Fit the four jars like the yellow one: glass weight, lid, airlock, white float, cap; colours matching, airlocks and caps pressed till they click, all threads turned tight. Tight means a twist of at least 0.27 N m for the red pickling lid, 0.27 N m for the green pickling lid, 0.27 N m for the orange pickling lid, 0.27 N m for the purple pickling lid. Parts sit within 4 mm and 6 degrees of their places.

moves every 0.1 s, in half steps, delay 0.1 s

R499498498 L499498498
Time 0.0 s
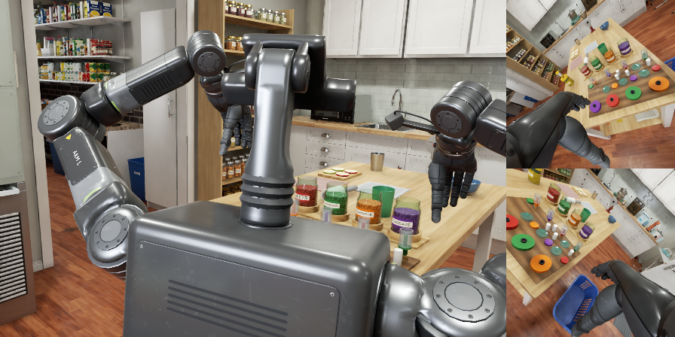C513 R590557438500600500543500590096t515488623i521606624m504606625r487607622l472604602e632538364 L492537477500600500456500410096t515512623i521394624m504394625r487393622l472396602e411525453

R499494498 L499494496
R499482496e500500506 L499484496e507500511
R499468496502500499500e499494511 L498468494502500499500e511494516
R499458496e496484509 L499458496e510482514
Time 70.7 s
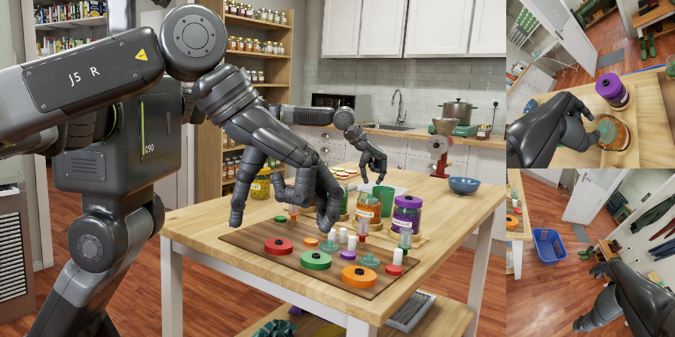C513 R509540366500600500600500501090t515494624i524600625m506600625r490541566l479539560e414518343 L598577574500600500401500513010t516471624i515435626m507456569r490459561l478460555e499527596

Ll501501503
Lm500500502r500500502
Lr500500501e501484502
Ll500499501
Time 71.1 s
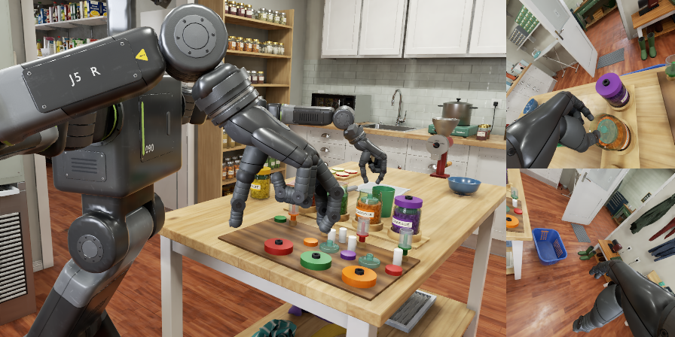C513 R509540366500600500600500501090t515494624i524600625m506600625r490541566l479539560e414518343 L598577574499600500401499513010t515471624i515435626m507457574r490460566l479462559e499526596

Le501476502
Le502472501
Re497498503 Le502470501
hold
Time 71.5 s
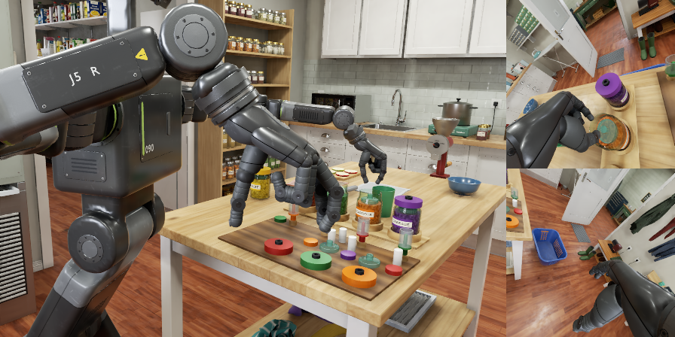C513 R509540366500600500600500501090t515494624i524600625m506600625r490541566l479539560e415518343 L599577574500600500401500513010t515471624i515435626m507457574r490460566l478461559e499522596

Le504478499
hold
hold
hold
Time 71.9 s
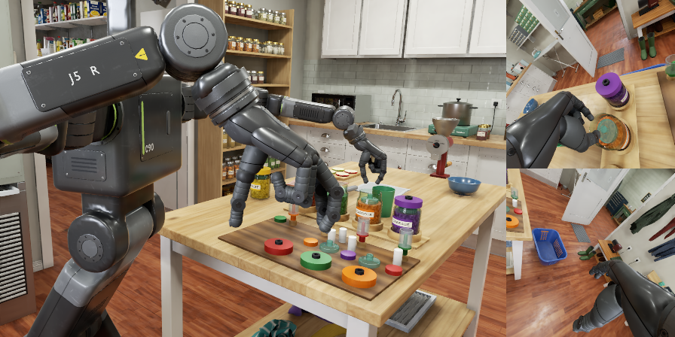C513 R509540366500600500600500501090t515494624i524600625m506600625r490541566l479539560e414517343 L599577574500600500401500513010t515471624i515435626m507457574r490460566l478461559e500518596

hold
L492502471500508500500t500502500i500498500
L484508442500516500500t500505500i500496500e502494499
L476516411500524500500
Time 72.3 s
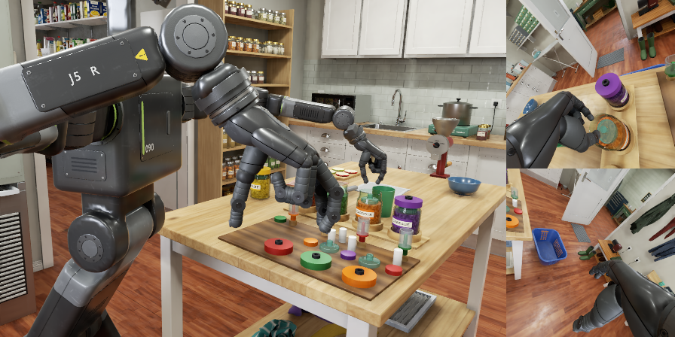C513 R509540366500600500600500501090t515494624i524600625m506600625r490541566l479539560e414518343 L598578570499600500401499517011t515472624i515434626m507457574r490460566l478461559e500518596

L471518394499528498500t500503500
L470520382499530498500
L471520384500530500500
L471520384500530500500e525504477
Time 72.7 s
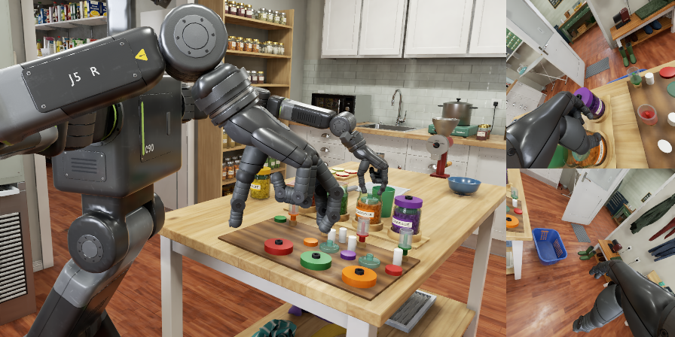C513 R509540366500600500600500501090t515494624i524600625m506600625r490541566l479539560e414518343 L593581552500600500406500533017t515476624i515431626m507457575r490460566l478461559e501519595

L470520388498530501500e531500471
L469522386498530501500
L471522384500530500500
L471520386500530500500
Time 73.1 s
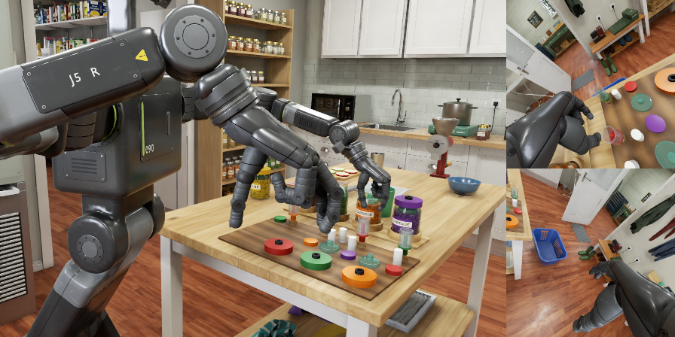C513 R509540366500600500600500501090t515494624i524600625m506600625r490541566l479539560e414518343 L587586528500600500415500553017t515476624i515431626m507457575r490460566l478461559e507519589

L470524390500530500500
L475538409498524501500
L483552436498518501500e526518460
L491552467e515518473
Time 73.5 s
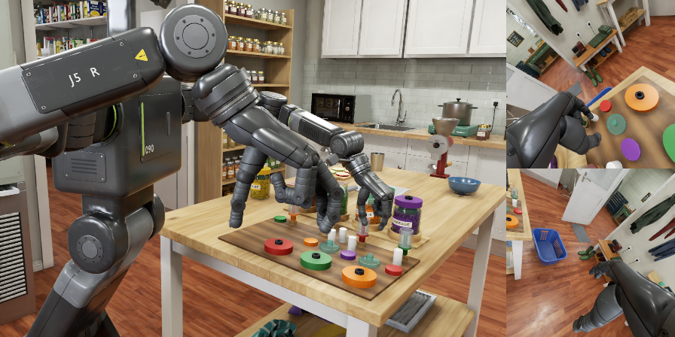C513 R509540366500600500600500501090t515494624i524600625m506600625r490541566l479539560e414518343 L581594504500600500428500570017t515476624i515431626m507457575r490460566l478461559e516524577

L494542487
L496524501
hold
hold
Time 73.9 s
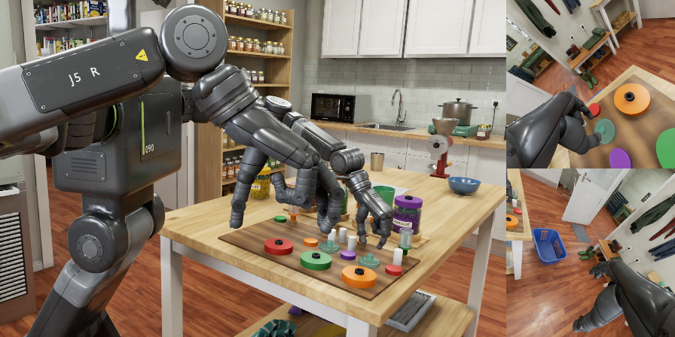C513 R509540366500600500600500501090t515494624i524600625m506600625r490541566l479539560e414518343 L580601501500600500430500572017t515476624i515431626m507457575r490460566l478461559e517526575

hold
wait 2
L501498502
hold
hold
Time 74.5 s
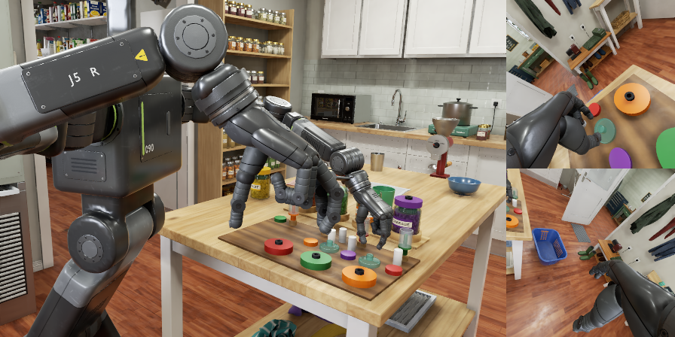C513 R509540366500600500600500501090t515494624i524600625m506600625r490541566l479539560e414518343 L580601501500600500430500572017t515476624i515431626m507457575r490460566l478461559e517526575

hold
L496510501
L496524501500502500500
L499532502
L499530502
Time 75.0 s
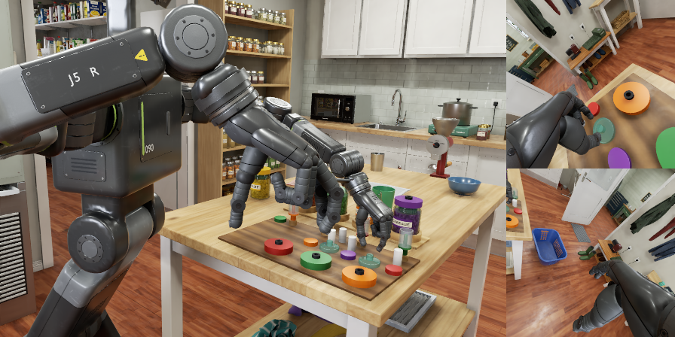C513 R509540366500600500600500501090t515494624i524600625m506600625r490541566l479539560e414518343 L580604501500600500431500572017t515476624i515431626m507457575r490460566l478461559e517528575

L499522502
L498516501
hold
hold
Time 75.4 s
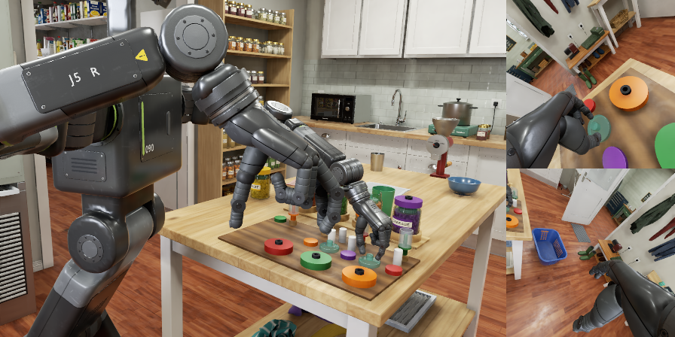C513 R509540366500600500600500501090t515494624i524600625m506600625r490541566l479539560e414518343 L580609501500600500431500572017t515476624i515431626m507457575r490460566l478461559e517530574

L499498502
hold
Lt500497500i500504500
Lt500495500i500506500
Li500506500
Lt500496500i501507500
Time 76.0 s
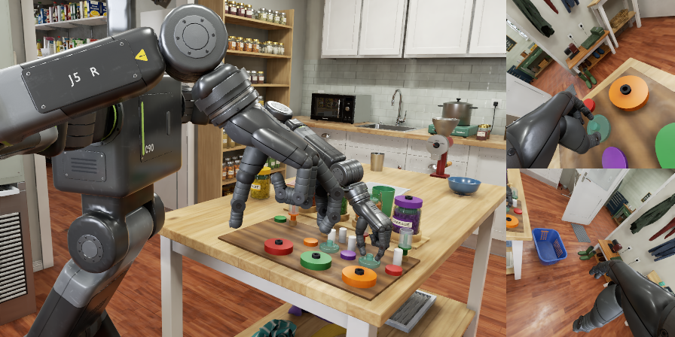C513 R509540366500600500600500501090t515494624i524600625m506600625r490541566l479539560e414518343 L580609501500600500431500572011t515472624i515435626m507457574r490460566l478461559e517531574

Lt500496500i501506500
Li501506500
Lt500501500i500502499
Lt500496499i501506498m500500499
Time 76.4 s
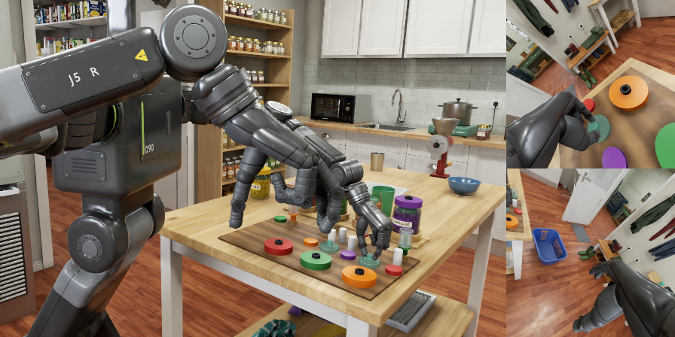C513 R509540366500600500600500501090t515494624i524600625m506600625r490541566l479539560e414518343 L580609501500600500431500572006t515470624i516440626m507457574r490460566l478461559e517531574

Lt501490497i502510496m500500497r500500497l501500498
Lt501486496i502513496
Lm500500497r500500497l501499497
Lm500500497r500500497l501500497
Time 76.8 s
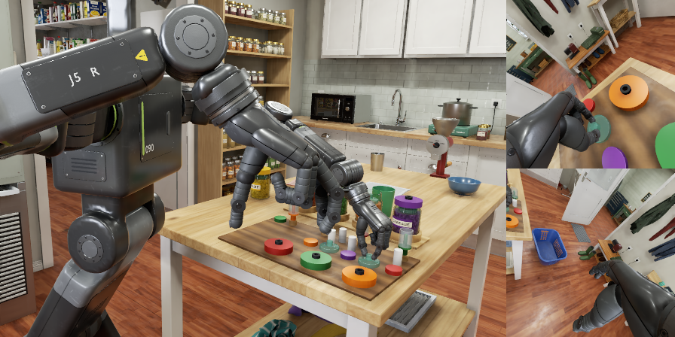C513 R509540366500600500600500501090t515494624i524600625m506600625r490541566l479539560e414518343 L580609501500600500431500572005t515469624i516442625m507456572r490460564l479461558e517531574

Lm500500497r500500497
Lm500500497r500500497l500500498
Lm500500497r500500497l500500498
L499492502
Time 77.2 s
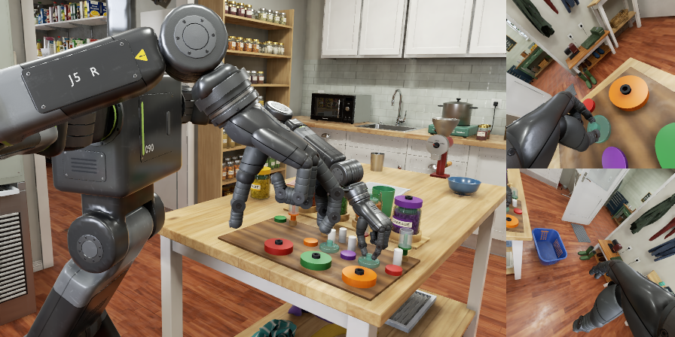C513 R509540366500600500600500501090t515494624i524600625m506600625r490541566l479539560e414518343 L580609501500600500431500572005t515469624i516442626m507456568r490460560l479461555e517531574

L499468502500496500500m500500497r500499497l500499498
L499436504499494498500
L497404519499488498500m500500497e488452530
L495390541500484500500m500499498r500499499l500499499
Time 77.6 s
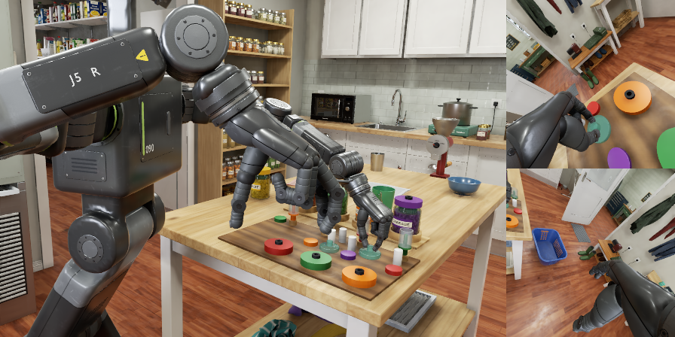C513 R509540366500600500600500501090t515494624i524600625m506600625r490541566l479539560e414518343 L580598502500600500428501569005t515469624i516442626m507456565r490459557l479460552e516525577

L494398570500478500500
L492422593501476502500
L493450612501474502500m500499499r499499499l500499499
L494470622500474500500
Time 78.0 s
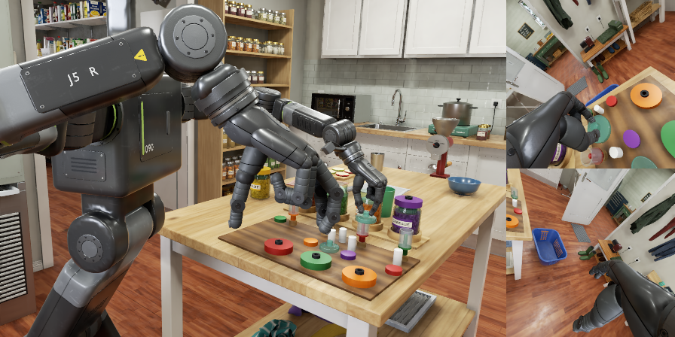C513 R509540366500600500600500501090t515494624i524600625m506600625r490541566l479539560e414518343 L579582517500600500419500558005t515469624i516442626m507455563r490459557l478459551e509519587

L495480626500474500500
L493484628500476500500
L493486626500476500500e440492545
L493486628500474500500
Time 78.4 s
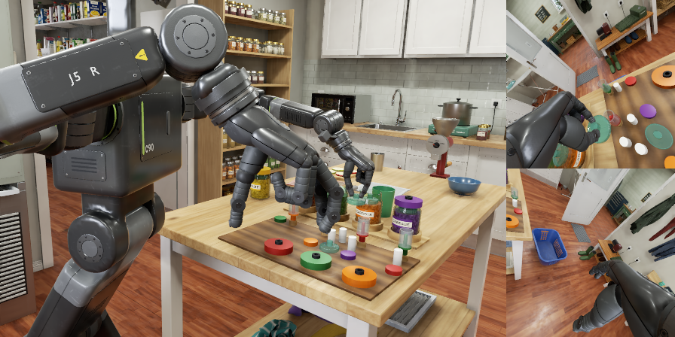C513 R509540366500600500600500501090t515494624i524600625m506600625r490541566l479539560e414518343 L578579543500600500409500542006t515469624i516442626m507454563r490458556l478458551e496518599

L494484624500474500500
L492486624501476502500
L492486624501476502500
L494486624501476502500
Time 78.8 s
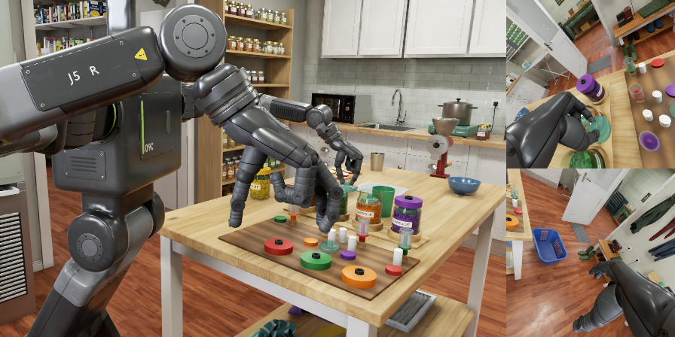C513 R509540366500600500600500501090t515494624i524600625m506600625r490541566l479539560e414517343 L577576569500600499403500525006t515469624i516442626m507454563r490458556l478458551e484517606

L494486614502476499500
L495490597502480499500
L496498569500486500500
L499506542500492500500
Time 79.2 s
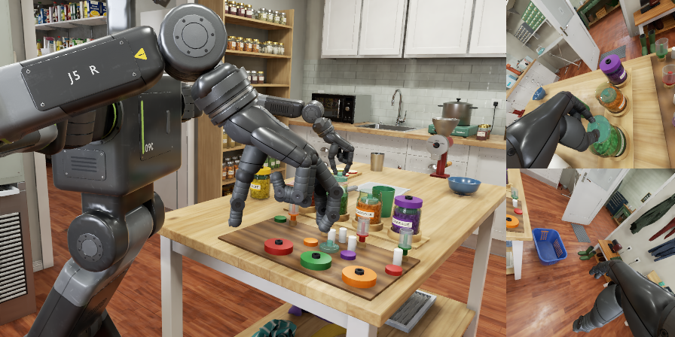C513 R509540366500600500600500501090t515494624i524600625m506600625r490541566l479539560e414517343 L576574592500600500400500509006t515469624i516442626m507454563r490458556l478458551e476517610

L499506519
L499502504502498499500
hold
L499498498
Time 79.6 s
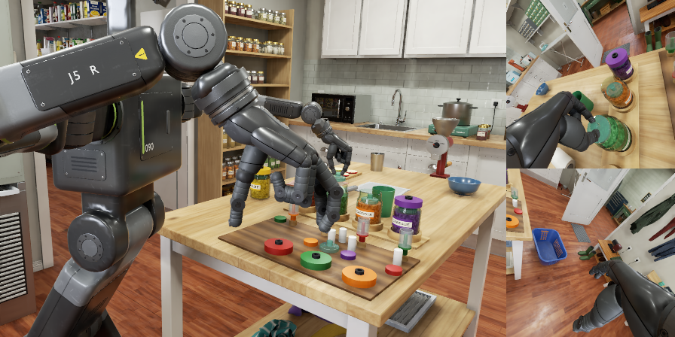C513 R509540366500600500600500501090t515494624i524600625m506600625r490541566l479539560e414517343 L576575595500600500400500507006t515469624i516442626m507454563r490458556l478458551e475517610

hold
hold
L501498496
hold
L501498496t502487497r500499500
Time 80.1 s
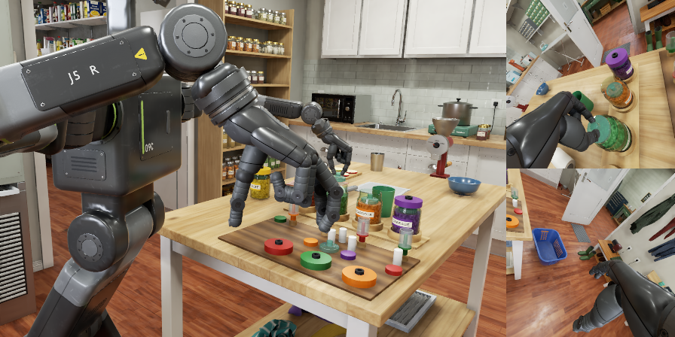C513 R509540366500600500600500501090t515494624i524600625m506600625r490541566l479539560e414517343 L576575595500600500400500507006t515469624i516442626m507454563r490458556l478458551e475517610

L499498498
hold
hold
L498508501498500501500
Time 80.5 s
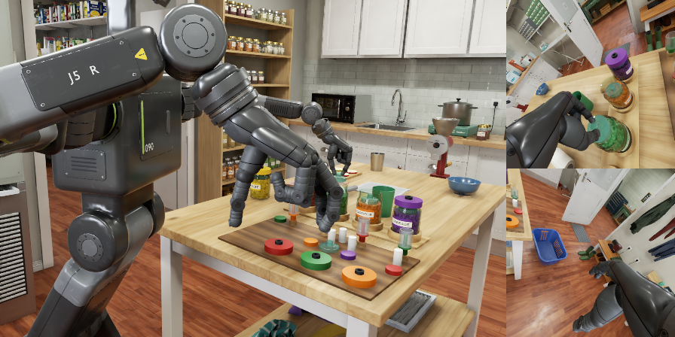C513 R509540366500600500600500501090t515494624i524600625m506600625r490541566l479539560e414517343 L576576595500600500400500507006t516469624i516442626m507454563r490457556l478458551e475517610

L496520501
L496534499
L499538498
L499538498
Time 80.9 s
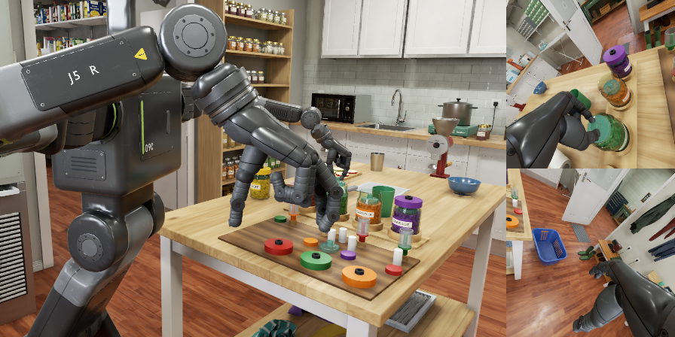C513 R509540366500600500600500501090t515494624i524600625m506600625r490541566l479539560e414517343 L575581595500600499400500507006t516469624i516442626m507454563r490457556l478458551e476518610

L500530500
L499522498
L499514498
L499506498
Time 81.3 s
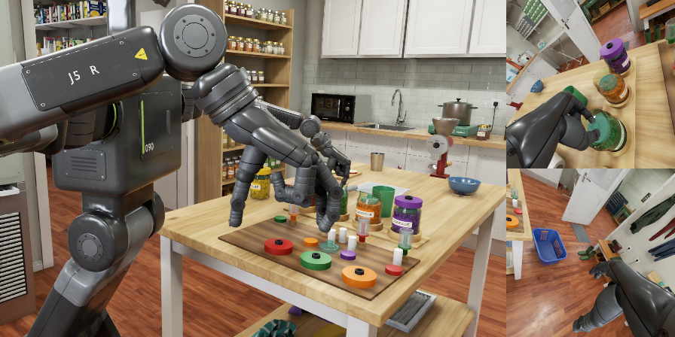C513 R509540366500600500600500501090t515494624i524600625m506600625r490541566l479539560e414517343 L576587595500600499400500507006t516469624i516442626m507454563r490457556l478458551e477519610

hold
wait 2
Lt501494498i501506498
Lt501500500i500501500
L500494500t500501500i500499500
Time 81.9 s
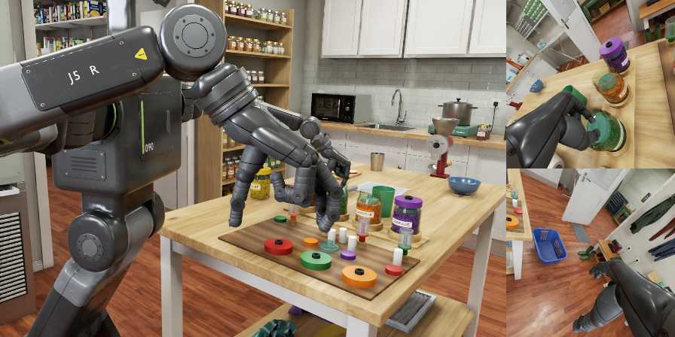C513 R509540366500600500600500501090t515494624i524600625m506600625r490541566l479539560e414517343 L576588595500600499400500507006t516469624i516442626m507454563r490457556l478458551e477519609

Lt500501500i500498500
L499494498t500502500i500498500
L498492499t500503500i500497500
L498474499i499497500m500500501
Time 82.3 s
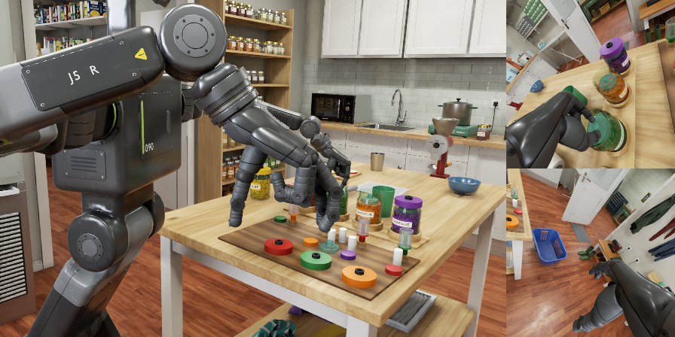C513 R509540366500600500600500501090t515494624i524600625m506600625r490541566l479539560e414517343 L576587595500600499400500507010t516471625i516439626m507454563r490457556l478458551e477519609

L498458501t499500500i499496500m500499503r500502503l500501501
L500450500t499498500m500501505r500502506l501502505
L500454500m499502508r500501505l500502504
L499472498m499501505r500500503l501502506
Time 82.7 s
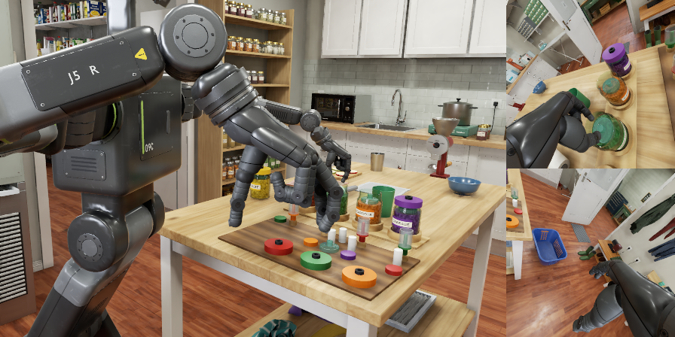C513 R509540366500600500600500501090t515494624i524600625m506600625r490541566l479539560e414517343 L575580595500600499400500507013t515472625i515435626m507454565r490459559l478459552e476518610

Lr500500502
Lm500500502r500500502l501501504
Lm500500502r500500502
L498500494t500501500m500500502r500500502
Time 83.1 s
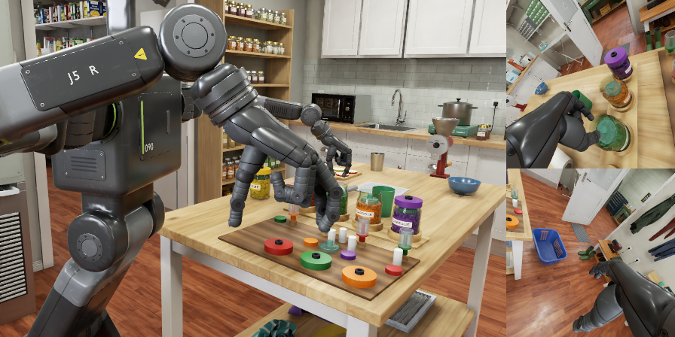C513 R509540366500600500600500501090t515494624i524600625m506600625r490541566l479539560e414517343 L575577595500600499400500507011t515471625i515434626m506456571r490459563l479461558e475518610

L493504473500508500500t500504500i500496500m500500502r500500502
L485508444500518500500
L479514415500528500500i500497499
L475518393500534500500m500501501r500501501
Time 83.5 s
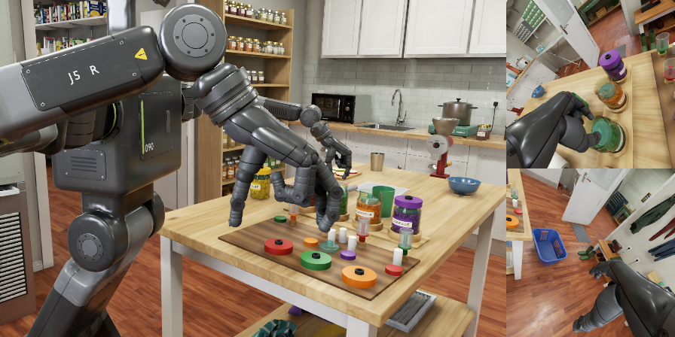C513 R509540366500600500600500501090t515494624i524600625m506600625r490541566l479539560e414517343 L574578590500600499401500513015t515474625i515432626m506456573r490459565l479461559e475518610

L473522385500538500500t500501500
L472522383500538500500
L471522386500538500500
L471520386500538500500
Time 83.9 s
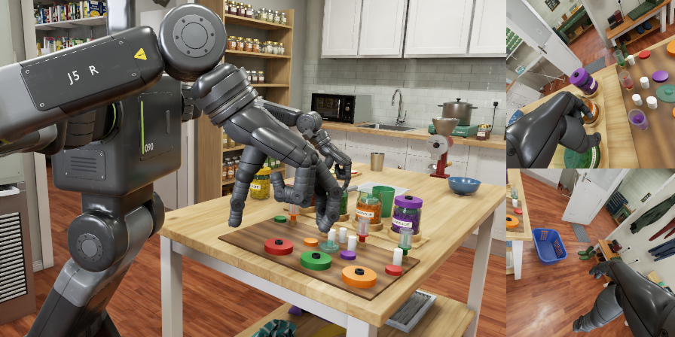C513 R509540366500600500600500501090t515494624i524600625m506600625r490541566l479539560e414517343 L568583564500600500409500541016t515475625i515431625m506457574r490460566l479461559e479519609

L471520386500538500500
L473520385500538500500e544506480
L473522385500536500500e549506474
L475524391500534500500e550506472
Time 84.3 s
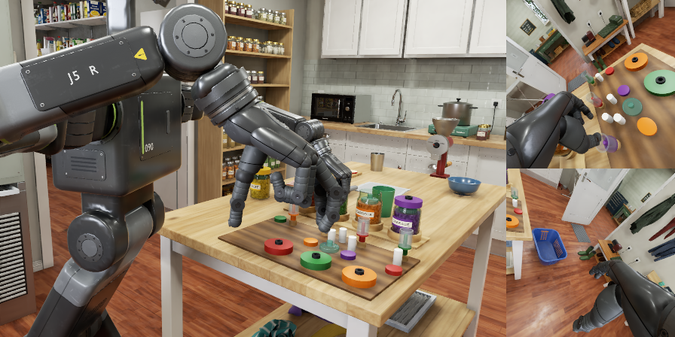C513 R509540366500600500600500501090t515494624i524600625m506600625r490541566l479539560e414517343 L563587543500600500421500561017t515476625i515431625m506457574r490460566l479461559e485520606

L476540411498528501500
L482552434498522501500
L491554465500512500500
L497542488
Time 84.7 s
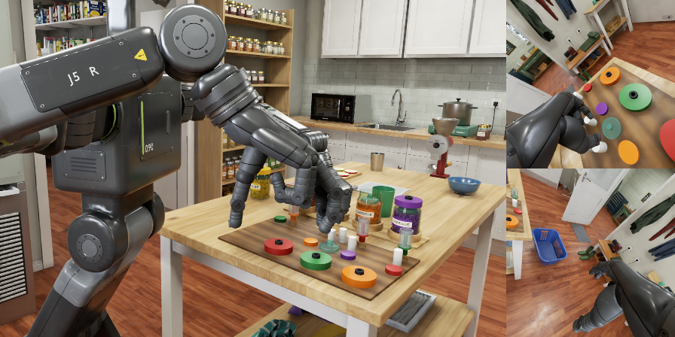C513 R509540366500600500600500501090t515494624i524600625m506600625r490541566l479539560e414517343 L558597523500600500436500577017t515476625i515431625m506457574r490460566l479461559e496524599

L498524501
hold
hold
L500498500
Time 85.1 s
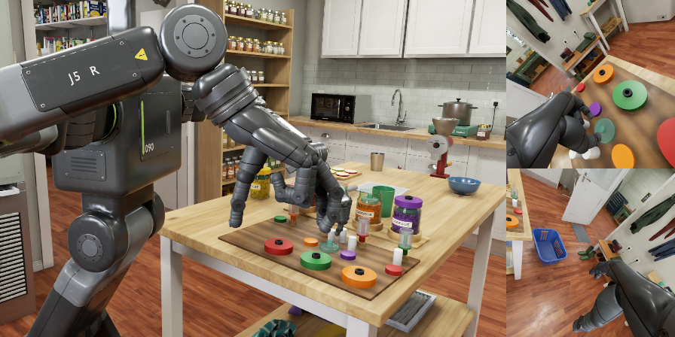C513 R509540366500600500600500501090t515494624i524600625m506600625r490541566l479539560e414517343 L557601523500600500437500577017t515476625i515431625m506457574r490460566l479461559e497525598

L500500500
L500510500
L500522500
L500530500
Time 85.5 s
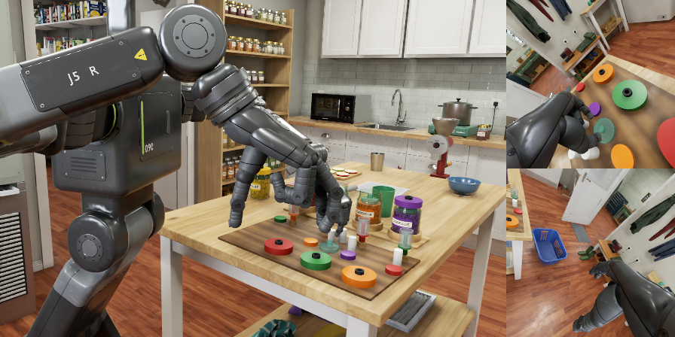C513 R509540366500600500600500501090t515494624i524600625m506600625r490541566l479539560e414517343 L557603523500600500437500577017t515476625i515431625m506457574r490460566l479461559e497525598

L500532500
L500524500
L498516501
hold
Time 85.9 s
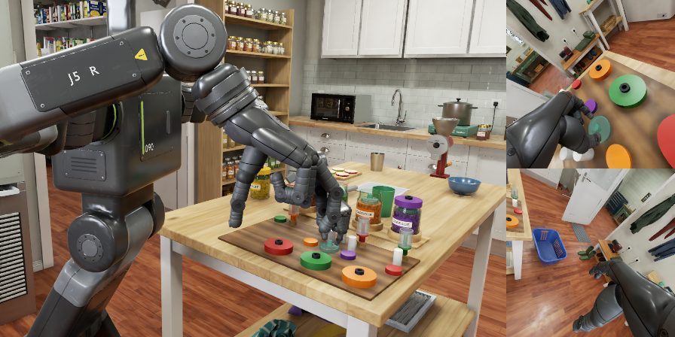C513 R509540366500600500600500501090t515494624i524600625m506600625r490541566l479539560e414517343 L558609523500600500437500577017t515476625i515431625m506457574r490460566l479461559e498528596

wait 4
L501498502
hold
hold
hold
Lt500494500i500504500
hold
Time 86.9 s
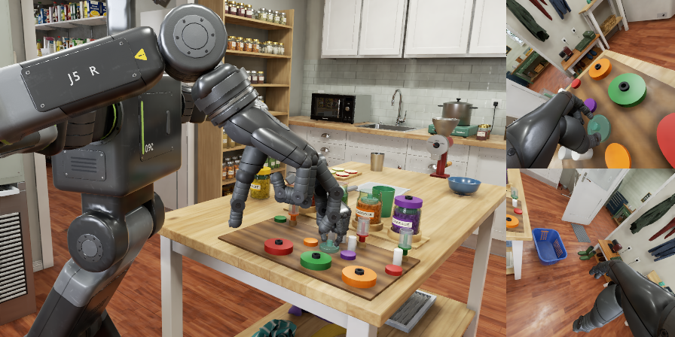C513 R509540366500600500600500501090t515494624i524600625m506600625r490541566l479539560e414517343 L558609523500600500437500577016t515476625i515431625m506457574r490460566l479461559e498528596

Lt500494499i500504500
Lt500495499i500504500
Lt500495500i500504500
Lt500497500i500504500
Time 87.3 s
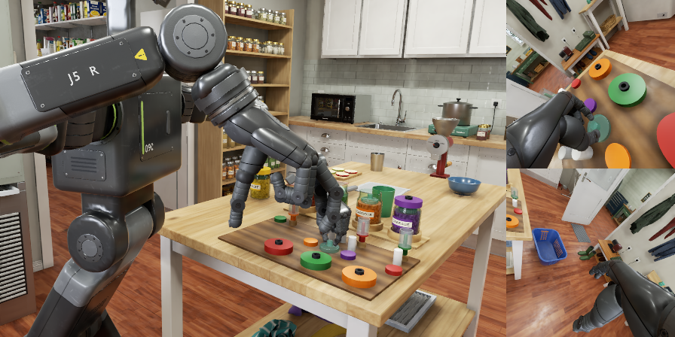C513 R509540366500600500600500501090t515494624i524600625m506600625r490541566l479539560e414517343 L558609523500600500437500577007t515469624i515436625m506457574r490460566l479461559e498528596

Lt500497500i500504500
Lt500498499i500503499
Lt501493498i501507498m500500498r500499498l500499498
Lt501488496i502511496m500500497r500500497l501500497
Lt501488496i502511496m500500497r500500497l501500497
Lt501487496i502512496m500500497r500500497l501499497
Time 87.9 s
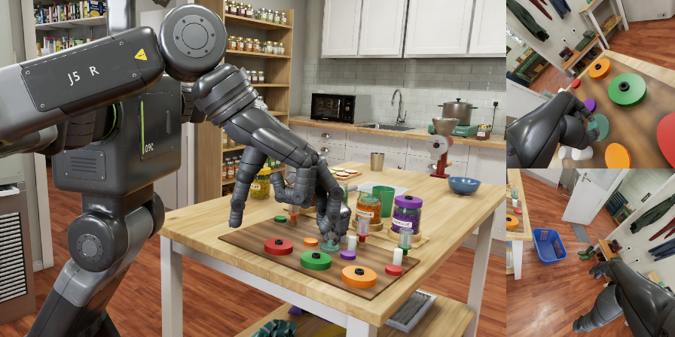C513 R509540366500600500600500501090t515494624i524600625m506600625r490541566l479539560e414517343 L558609523500600500437500577004t515466624i516439625m506457573r490460564l479461558e498528596

Lt501488496m500500497r500500497l501500497
Lm500500497r500500497l500500498
Lm500500497r500500497l500500498
L501480502
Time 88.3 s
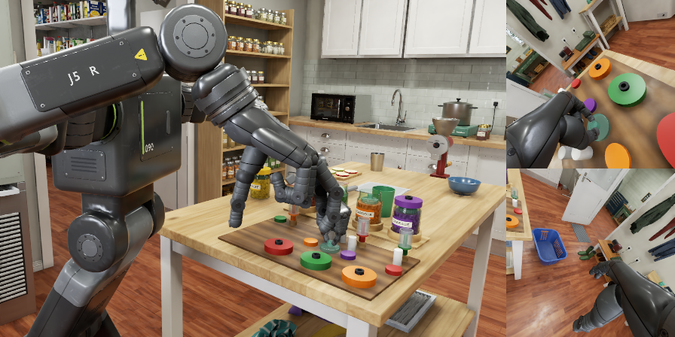C513 R509540366500600500600500501090t515494624i524600625m506600625r490541566l479539560e414517343 L558609523500600500437500577003t515466624i516439625m506457569r490460560l479461554e498528596

L499450502500496500500m500500497r500499497l500499498
L500416506498488501500
L497390513500482500500m500500497
L498382538500478500500r500499499l500499499
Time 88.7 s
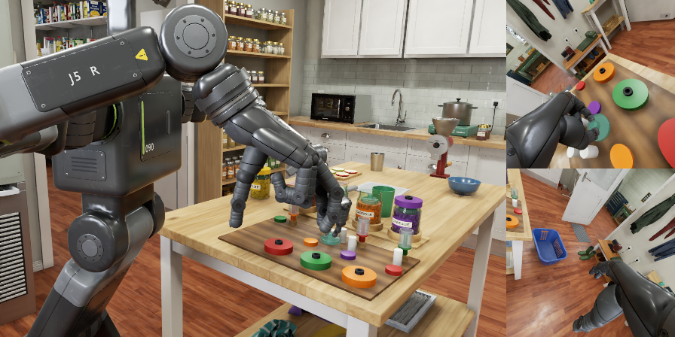C513 R509540366500600500600500501090t515494624i524600625m506600625r490541566l479539560e414517343 L558598524500600500432500574003t515466624i516439625m507457565r490459557l479460552e494523600

L496394568500472500500
L495424595500468500500m500499499l500499499
L494452614500466500500r499499499
L495474628500466500500
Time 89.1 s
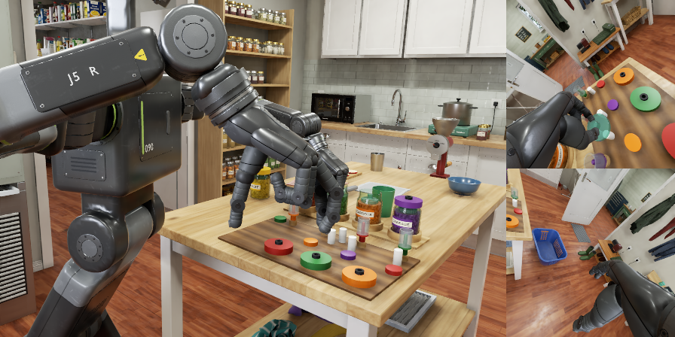C513 R509540366500600500600500501090t515494624i524600625m506600625r490541566l479539560e414517343 L557578539501600500419501558003t515466624i516439625m507456564r490458557l478459551e480519608

L494488632501466502500
L496492630501466502500
L494494630500466500500
L493494628500468500500e440496514
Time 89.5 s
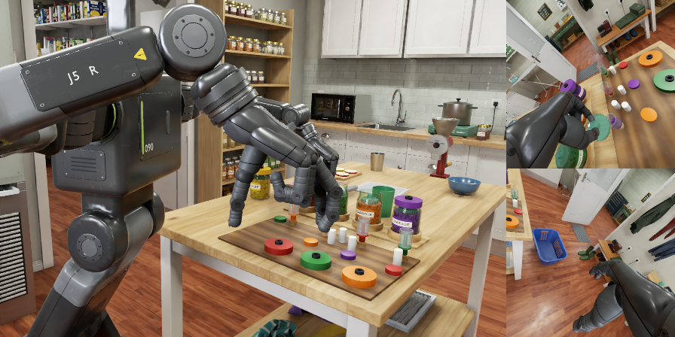C513 R509540366500600500600500501090t515494624i524600625m506600625r490541566l479539560e414517343 L556576566500600500407500537003t515466624i516439625m507456563r490458556l478459551e465516613

L492494631500466500500e445498511
L492492631500466500500e455502508
L491492629502466501500e462500504
L492494622502468501500
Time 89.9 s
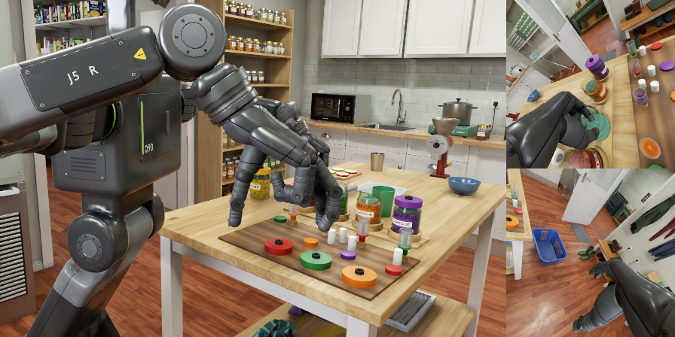C513 R509539366500600500600500501090t515494624i524600625m506600625r490541566l479539560e414517343 L554575593500600499401500514003t515466624i516439625m507456563r490458556l478459551e454516615

L492494608502472501500
L494498585500478500500
L497506559500484500500
L500508529502492499500
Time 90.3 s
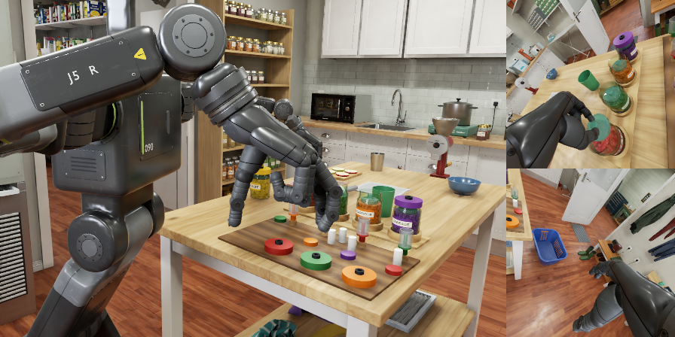C513 R509540366500600500600500501090t515494624i524600625m506600625r490541566l479539560e414517343 L553574612500600499400500496003t515466624i516439625m507456563r490458556l478459551e452516615

L501504510
L500500500
hold
hold
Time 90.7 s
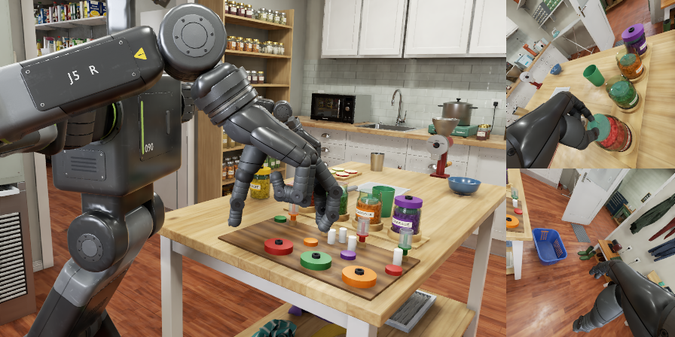C513 R509540366500600500600500501090t515494624i524600625m506600625r490541566l479539560e414517343 L553576616500600500400500493003t515466624i516439625m507456563r490458556l478459551e452516615

hold
hold
L501498496
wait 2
L501498498
